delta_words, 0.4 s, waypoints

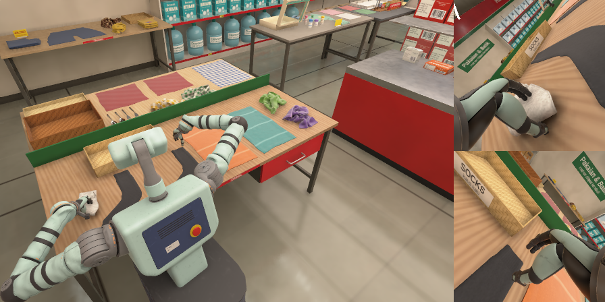R -273 967 1244, 0 100 0, -65 0 76, 50, tips 13 8 105, 17 71 105, 4 71 106. L -655 1042 815, -2 98 22, 8 22 -97, 60, tips 13 -3 104, 18 -76 105, 3 -76 105. Base. Camera 1814, 0 64 77, 100 0 0

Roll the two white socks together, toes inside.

R right 0 tipaway 0 open 1t500500500i500499500m500500500 L down 2 away 4 tipaway 0 close 14t500492500i500509500m500508500 B501500500
